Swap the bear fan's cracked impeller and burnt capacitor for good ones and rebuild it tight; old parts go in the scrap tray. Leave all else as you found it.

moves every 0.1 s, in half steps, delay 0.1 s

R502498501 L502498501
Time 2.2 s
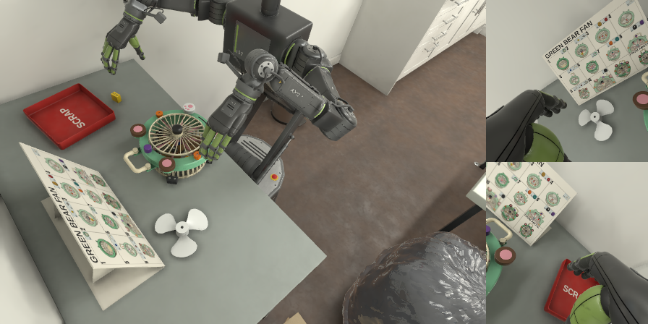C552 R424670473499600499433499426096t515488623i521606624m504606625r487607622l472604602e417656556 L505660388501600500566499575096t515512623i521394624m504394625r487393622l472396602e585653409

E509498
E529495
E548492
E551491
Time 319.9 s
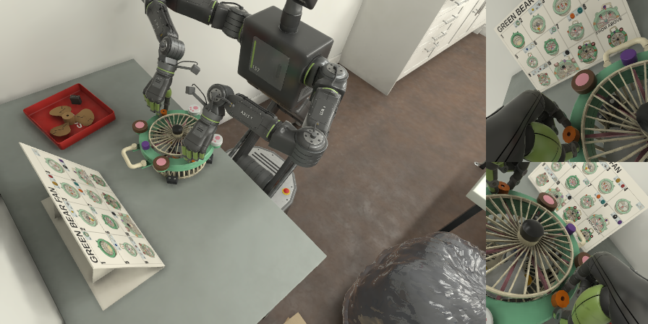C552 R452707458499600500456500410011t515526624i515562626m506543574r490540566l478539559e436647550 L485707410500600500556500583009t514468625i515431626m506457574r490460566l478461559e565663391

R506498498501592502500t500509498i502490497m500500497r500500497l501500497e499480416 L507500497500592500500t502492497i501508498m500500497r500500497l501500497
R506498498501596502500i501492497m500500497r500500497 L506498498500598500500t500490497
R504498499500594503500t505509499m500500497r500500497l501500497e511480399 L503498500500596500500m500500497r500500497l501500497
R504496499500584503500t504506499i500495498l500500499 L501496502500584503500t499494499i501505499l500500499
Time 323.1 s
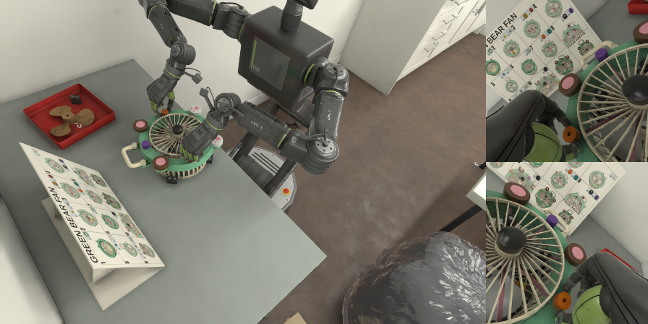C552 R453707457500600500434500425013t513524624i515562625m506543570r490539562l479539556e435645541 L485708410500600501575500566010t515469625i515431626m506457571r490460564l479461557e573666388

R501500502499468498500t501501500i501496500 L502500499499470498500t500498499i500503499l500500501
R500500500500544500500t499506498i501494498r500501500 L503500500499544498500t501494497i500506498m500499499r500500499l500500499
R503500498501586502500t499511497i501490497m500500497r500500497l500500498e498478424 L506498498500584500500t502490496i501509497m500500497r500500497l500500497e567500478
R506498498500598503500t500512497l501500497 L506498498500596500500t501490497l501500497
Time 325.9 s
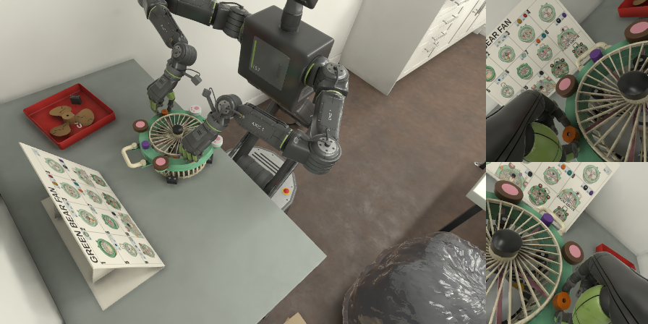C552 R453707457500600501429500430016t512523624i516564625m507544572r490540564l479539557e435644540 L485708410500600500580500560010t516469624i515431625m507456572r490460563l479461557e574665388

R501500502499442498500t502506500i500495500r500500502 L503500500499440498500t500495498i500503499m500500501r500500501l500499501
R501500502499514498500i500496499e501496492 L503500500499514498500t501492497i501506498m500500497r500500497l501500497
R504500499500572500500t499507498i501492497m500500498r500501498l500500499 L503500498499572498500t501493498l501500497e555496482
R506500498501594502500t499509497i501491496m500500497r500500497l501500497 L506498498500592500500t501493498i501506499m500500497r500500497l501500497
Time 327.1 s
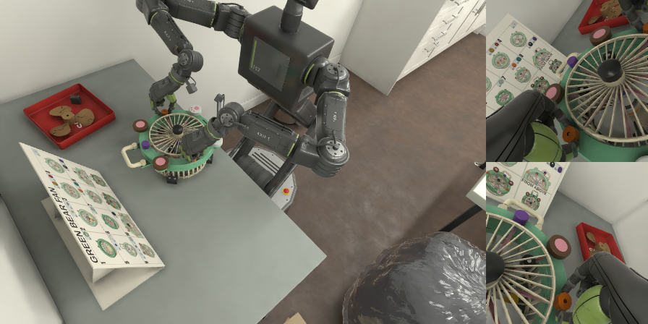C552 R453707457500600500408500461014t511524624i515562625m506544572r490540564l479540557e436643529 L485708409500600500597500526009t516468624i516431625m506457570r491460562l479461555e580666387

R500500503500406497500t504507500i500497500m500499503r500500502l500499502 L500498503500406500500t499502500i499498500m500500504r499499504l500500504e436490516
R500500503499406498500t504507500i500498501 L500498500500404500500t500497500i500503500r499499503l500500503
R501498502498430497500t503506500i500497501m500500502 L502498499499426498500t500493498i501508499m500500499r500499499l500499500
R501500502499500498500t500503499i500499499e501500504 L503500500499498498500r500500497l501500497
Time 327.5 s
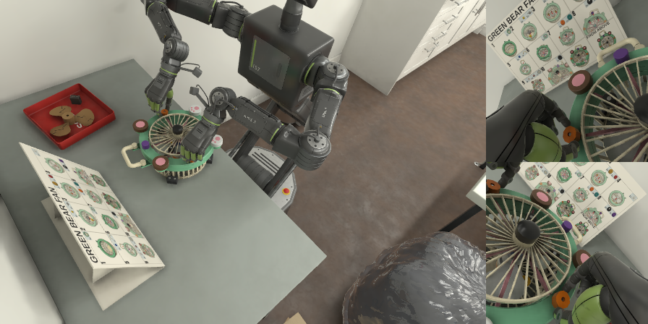C552 R453707458499600501453500412011t515526625i515562626m506543574r490540566l479539559e435646548 L484708410499600501559500581009t515468624i515431625m506457573r490460565l479461559e567664390

R502500499500564500500t499506498i501494497m500500498r500500498l500501499e499484447 L503500498499564498500t501493498i501507498m500500497r500500497l501500497e549496481
R506500498501592502500t499509498i501492497m500500497r500500497l501500497 L506498498500592500500t501494499i500506499m500500497r500500497l501499498
R505498496500598503500t502509498i501494498m500500497l501501497 L504498499500596503500m500500497r500500497l500500498
R503496498500596503500m500500497r500500497e510480400 L501498502500592503500m500500497l500500498
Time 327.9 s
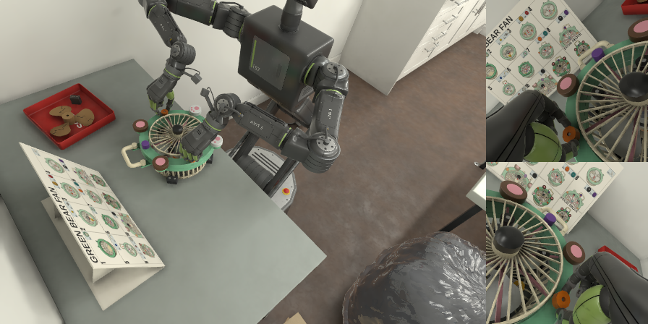C552 R453707458500600500420501440010t510527624i516561624m506544572r490540564l479539557e435645541 L485708410501600500588499548007t516466624i515432625m506457569r490460561l479460555e573664388

R503496498500584503500t507509499m500500497r500500497l500500498 L501498502501582502500m500500497r500499497l500500498
R503496498500552503500m500500497l500500498 L501498502501550502500t500492498i501507498m500500497r500499497l500499498
Rm500500497r500500497l500500498 Lt500493498i501506499
Lt500496499i501503500m500499499r499499499l500499499
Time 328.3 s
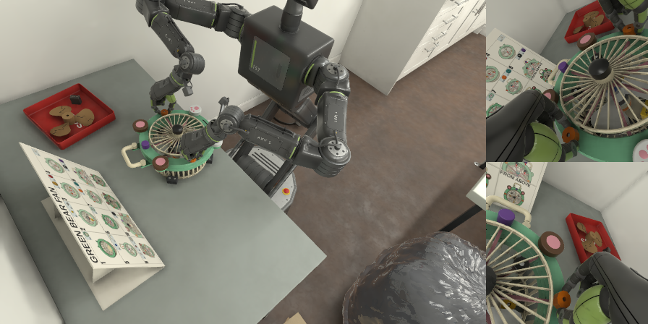C552 R453707458500600500401500484010t510528624i515562625m506544569r490540561l479540554e437642525 L485708409500600500600500502007t515467624i515433625m507456565r490459558l479460553e581666387

Rt507507498m500500497r500501497l500501498 Li501502500m500499501r499499501l500500501
Rt505505499i501495499m500500498r500500499 L500498500t500497499m500500501r500500501
Rt501502500i500499500m500500501r500500501l500500501 Lt500499500i500501500r501500500l501500500
R503496498500498500500t500499500i500501500 L500500500500498500500t500501500i499499500m500501499l500500499
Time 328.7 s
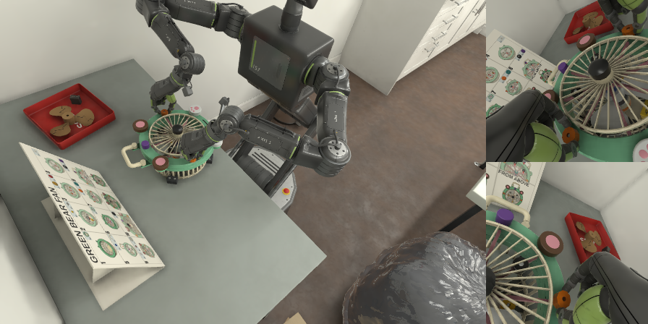C552 R453707458500600500401500484010t511528624i516562625m506544566r491540558l479541552e437642525 L485708410500600500600500502008t515468624i515433625m507456565r490458558l478460553e581666387

Rt500497500i500503500 L500500500500496500500t500502500i499497500r500500499
R503498498498490501500 L500498500500488500500
R502498499500458500500 L503498500500456500500i500501500
R500498503499426498500e490504577 L502498503499426498500e470486504
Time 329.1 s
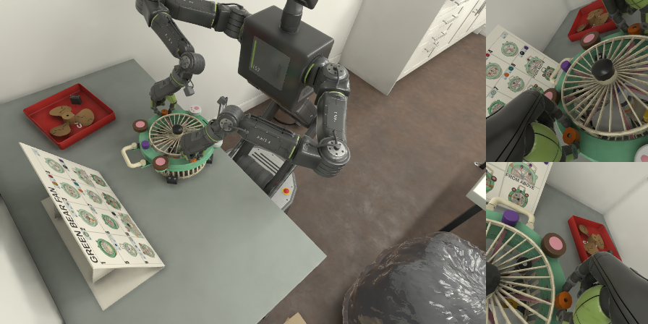C552 R453707457500600500403500476014t510525624i516565625m506544568r491540560l479540554e437642525 L484708409500600501599500511012t515470624i514430625m507457564r490459557l478460552e581666387

R499498506499412498500i500501500m500500501r500500501 L501498504499412498500t500504500m500500502r500501502l501500502
R501498504499410498500t505506501i500497501m500500507r499500507l500499506 L500498503500408500500t500495500m500500510r500501509l501501508
R501500502499410498500i500497501 L500498500500408500500t500495500
R500500500499418498500t504501500i500496500 L502498499499418498500e428492525
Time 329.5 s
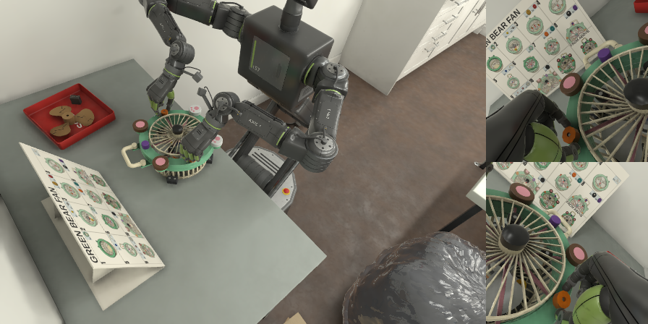C552 R453707458499600501437500423013t513526625i516564626m507544572r490540564l479539557e435645543 L484708410500600501573500569010t515469625i515431626m507458570r490460563l479461557e572664388

R500500500499448498500t501504499r500500501 L502498499499448498500t501499499i501503499l500500501
R503500500499480498500t500513497i501489497m500500499r500500499l501500499 L502498499499480498500t502490497i502512497m500499499r500500498l500500499
R504500499500494497500t501522494i503481494m500500497r500500497l501500497 L504500499499494498500t503481493i503520494m500500497r500500497l500500497
R504500499502506499500t502527490i505476490 L504498499500506500500t503475491i503523493m500500497
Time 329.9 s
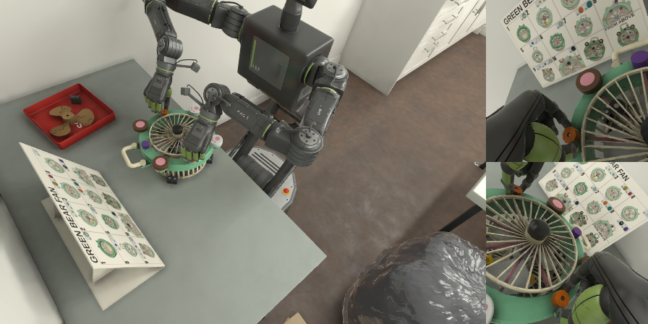C552 R453707458499600500465500406010t515528625i515562625m506544574r490540566l479539559e436648552 L484708410500600500547500588007t514468624i516434625m507457573r490460565l479461559e562663392

R504500502500540500500i504477490m500500497r500500497l501500497e499490473 L503498500500540500500t503476491m500500497r500500497l501500497
R508500501500574500500t504527491i499477490m500500497r500500497 L503498500500574500500m500500497r500500497
R509498498501590502500t509524492i495478490m500500497l501501497 L504498499500590500500i504521492m500500497l501499498
R503498498502588503500t512525492i503478491m500500497r500500497e502478409 L503498500500586503500i504522492m500500497r500500497l500500498e563502486
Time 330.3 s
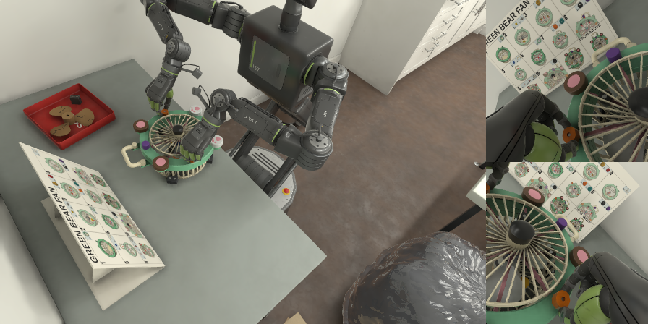C552 R453707458500600500434500425006t508530624i516560625m507544570r490540562l479539556e435646547 L484708409501600500576500565006t515467624i515435625m507457569r490460561l479461556e569664389

R502498499500556503500 L501496502500556503500
R505498496500520503500t514525491m500500497r500501497l500500498 Lm500500497r500500497l500500498
R505496496500504500500t516525491i498479490m500500497l500500498
hold
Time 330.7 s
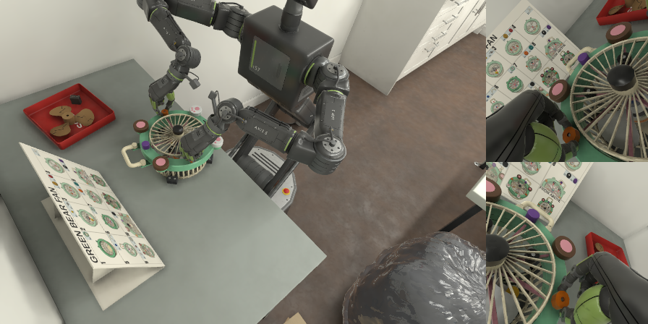C552 R453707458499600500413499452005t507531623i522558625m507544566r490540559l479540553e436643535 L484708409500600500593500536006t514467624i515435625m507457566r491460558l479460553e577664387

Rt518526491m500500497r500501498l500501499 Lm500499498r499499499l500499498
R505498496500506500500i502480491m500501498 L501496502500506500500
R505498496500538500500 L501498502500538500500
R505496493498566501500t514527490i501479491r500501499l500501499e513490426 L501498502500566500500m500499499r500499499l500499499
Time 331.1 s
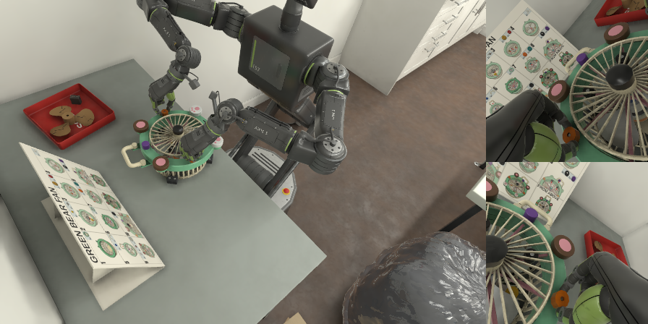C552 R453707459500600501410500457008t512529624i521559625m507545563r490541557l479541552e436643534 L484708409500600499595500531007t514467624i515435625m507456563r490459557l478459551e578664387

R507496489498552501500i497477489 L501496502501552502500
R507496489498522501500 L501496502502522503500
R504496492t516527490i500478490r499501500 L500496503t504477491r500498499
hold
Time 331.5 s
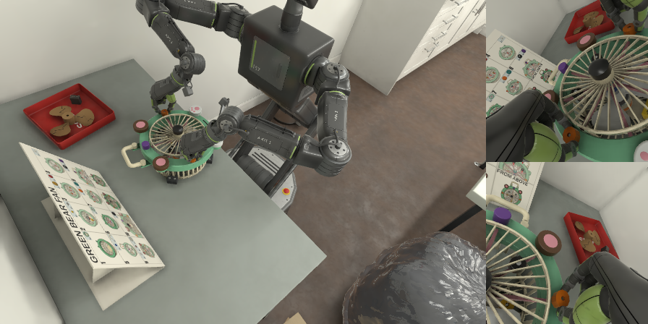C552 R453707459499600501401500485008t512530624i517560625m507545563r490542556l478542551e437642525 L484708409499600500600501502007t514467624i515435625m507455563r490458556l478458551e581665386

Ri504479492
Rt511526491
hold
hold
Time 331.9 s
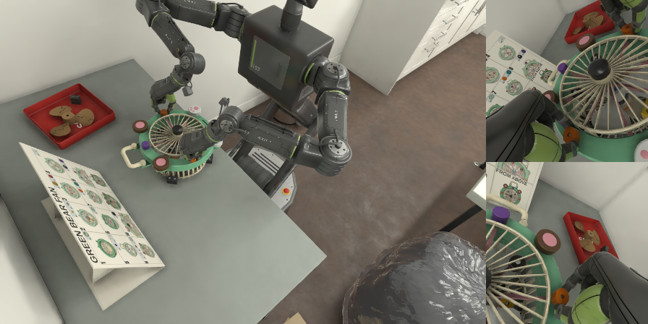C552 R453707459499600501401500485008t516531624i516562626m507545563r489543556l478542551e437642524 L484708409499600500600501502007t515467624i515435625m507455563r490457556l478458550e581665386

hold
Rt505514496i501486496 Lt502487496i502512497
R504498489499496498500t500501500i500499500 L501496502502498499500t500499500i500501500
Rt500498500i500502500 L501498502502496499500t500502500i500498500
R504498492497490500500t501496500i500503500 L501498502500490500500t500504500i500496500
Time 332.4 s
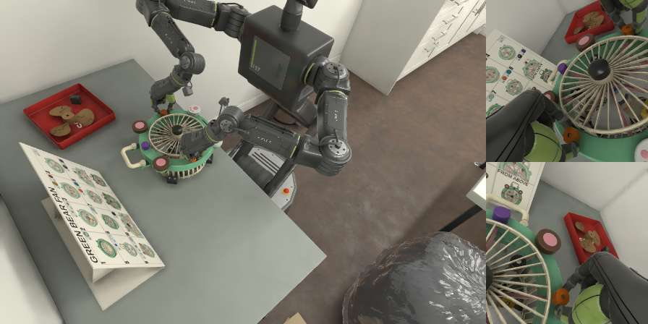C552 R453707459500600501401500484010t514530625i515564626m507545563r489543556l478542551e437642525 L484708409500600500600500503009t515469625i515434626m507455563r490457556l478458550e581665387

R505498493497460500500t502494499i501506499m500500502r500499502l500499501 L501498502500460500500
R502500499500428497500m500498504l500499504 L503498500499428498500i500499500
R501500504500412497500t500498500m500499504r500498506l500499503e490512593 L502498503499412498500t500503500i500501500m500501504r500501502l500501501
R499498506499408498500t499505500i499498500m500499509r500498508l501498507 L501498504500408500500t500494500i500505500m499502512r500503511l501503509
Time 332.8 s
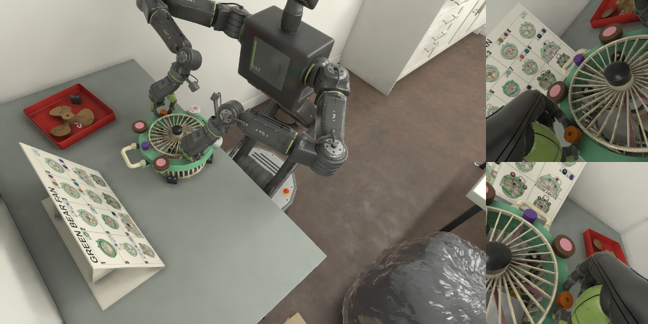C552 R453707457500600501414500449017t516524624i516569625m507544566r490542558l478541553e436643532 L485708409500600500592500539014t515472624i515431625m507455563r490457556l478458550e578664387

R501500504499410498500t499505500 L500498503500408500500t500495500r500503510
R500500500498416497500t499505500 L500498500499414498500t500495500i500502500e425490524
R500500500499446498500t499499500i500496500e504508543 L502498499499446498500t501499499i500502499
R503500500499478498500t500499500i501496500 L504498499499478498500t502490497i501511497m500499499r500500499l500499499
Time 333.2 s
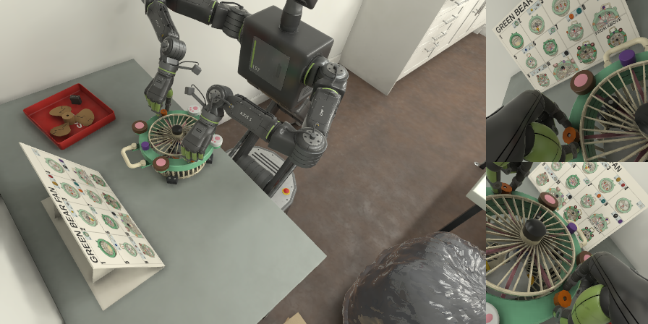C552 R453707458500600500460500408012t515527625i515567625m507543574r490540566l479539559e436647550 L484708410499600500552500586009t514469625i515433626m506457574r490460566l479461559e564663391

R504500499500494500500 L505500496500492500500t503481494i502520494m500500497r500500497l500500498
R503500500500504500500t500504499 L504498499500502500500t503476491i503524491m500500497l501500497
R504500502502536499500t501511498i501493498m500500498r500501499l500501499 L504498499499536498500m500500497r500500497l501499497
R504500502503570500500t501512498i501492498m500500497r500500497l501501498 L504498499499572498500t502476491m500500497r500500497l501499497
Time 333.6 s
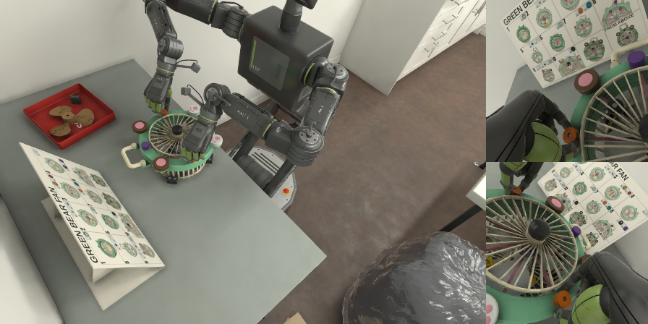C552 R453707458500600500461500408011t515527624i516564625m507543574r490540566l479539559e436647552 L484708410500600500551500586007t515468624i515436625m506457571r490460563l479461557e562663392

R504498499501590502500t502511497i501491497m500500497l501500497e499476416 L504498499500590500500m500500497r500500497
R502498499500592503500t502512497i501489497m500500497r500500497l500500498 L503498500501590502500m500500497r500500497l500500498
R502498499500562503500t503513496i502487496m500500497r500500497l500500498 L503496500500560503500
Rt503514496i502487496m500500497l500501498 L503496500500524503500m500500497r500499497l500500498
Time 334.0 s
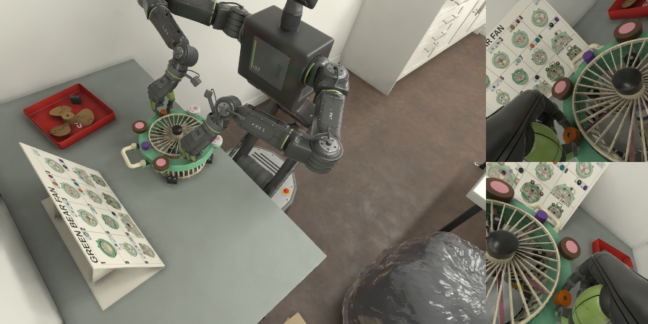C552 R453707458500600500415500447008t514530624i516563625m507543570r490540562l479539556e436644538 L484708409501600500591499541007t517468624i515436625m506456568r490460560l479460554e575664388

R501498502500506500500t504515496i502486496m500500497r500501498
Rt504516495i502485495m500501498r500501498l500501498 Lt499477491m500500497l500499498
Rt504518495i502484495m500501498
R503498500501504502500t504519494i502483494r500501498 L501496502501504502500m500499498r499499499
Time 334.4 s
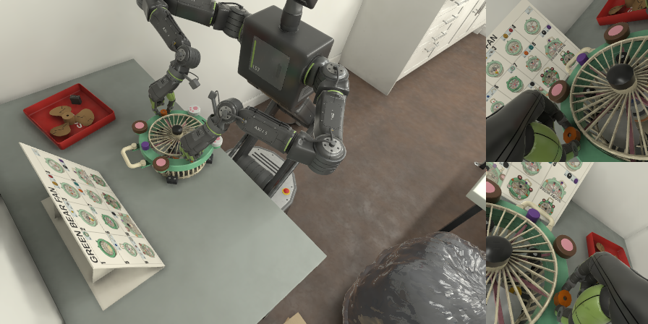C552 R453707458500600500413500451008t514530624i516563625m507544566r490541560l478541554e436643535 L484708409500600500593500537007t517468624i515436625m506456564r490459557l479460552e577664387

R503498500501534502500 L501498502500534500500
R503496500500568500500t504521493i503481493m500500499r500501498l500501499 L503498500500566500500
R504496499501556502500t504522493i504480493m500500498 L503496500501556502500r500498499l500499500e516500498
R504496499501524502500t504523492i504479492r500501498l500501499
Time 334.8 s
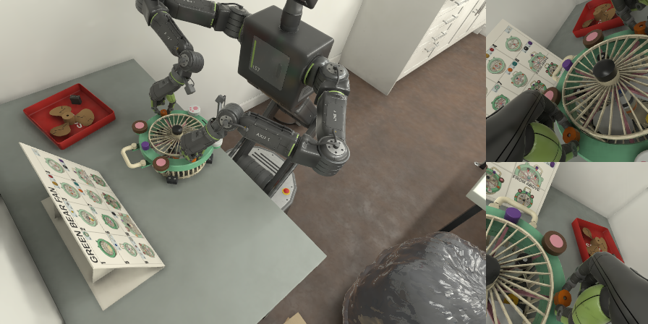C552 R453707458500600500402500480008t514530624i515563625m507545565r490542558l478541553e437643527 L484708409500600500600500507007t516468624i515436625m506455563r490458556l478459551e580665387

L501496502498506501500
Ri503477491m500500499l501500499
hold
Rt504519494i501480493l500500499 Lt500480493i504520493
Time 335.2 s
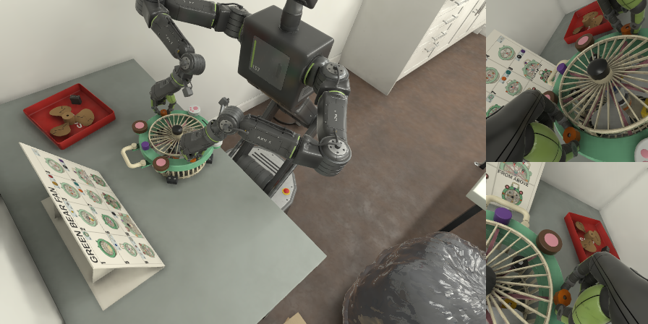C552 R453707458500600501401500485008t514531624i519563625m507545563r490543556l478542551e437643524 L484708409500600500600500502007t516468624i515436625m506455563r490457556l478458551e581665386

Rt502508498i499491497l499500500 L501496502500498500500t500492498i502508498
R502498499498498501500t500499500i499501500m500500501l500500501 Lt500501500i500499500
R502498499498496501500t500497500i500503500 L500498503500498500500t500503500i499497500
R500498500499494498500t501497500i500503500 L501498502500494500500t500503500i500497500
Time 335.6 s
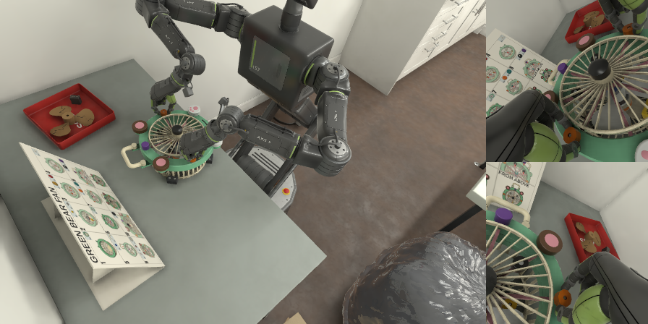C552 R453707458499600500401499484010t513529624i518564626m507544564r490543556l478542552e437643524 L484708409500600500600500503010t516470624i515434625m506455563r490457556l478458551e581665386

R501498502500468497500i500502500e495496535 L503498500502466499500i500498500
R500498503500434497500i500501500 L503498500502434499500i500501500
R501498504499414498500 L501498504499416498500t500503500i500501500m500501505r500502503l501502502
R501500504499408498500t501504500i498498500m499499508r500498508l501497507e492520596 L501498504499410498500t499497500i500499500m500501511r500503510l501503509
